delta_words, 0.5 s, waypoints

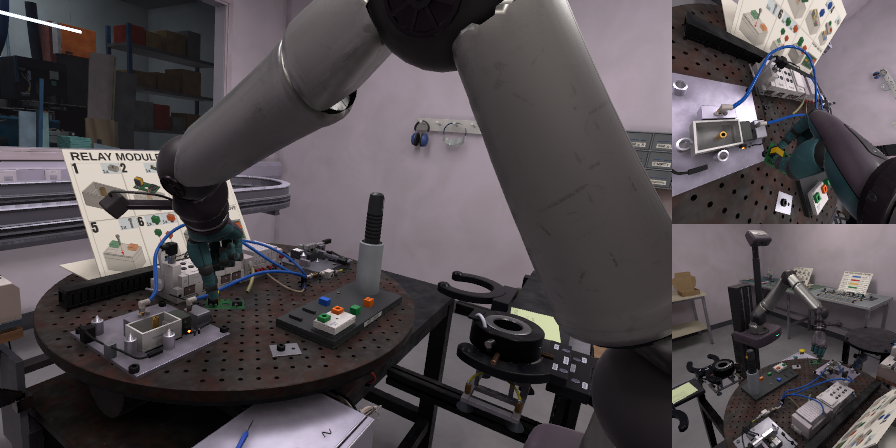R -173 250 605, 17 98 8, -23 -4 97, 4, tips 15 33 124, 16 58 126, 6 45 63, -10 42 56, -22 42 51. Base. Camera 1237, 2 21 98, 100 -9 0

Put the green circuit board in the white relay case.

R left 77 up 18 near 39 ccw 37 close 4t501512496i502489496m500500500r500500500l500500501
